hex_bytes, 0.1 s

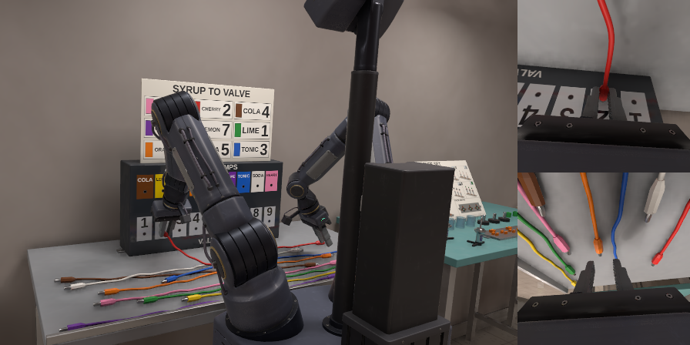R 242 417 1394, 48 85 23, -43 0 90, 29. L -274 397 1333, -27 85 45, -86 0 -51, 14. Base. Camera 475, 1 14 99, 100 -5 0

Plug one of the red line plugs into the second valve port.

8427F0866800800800C4F7C97FF820800800800FFB800800800
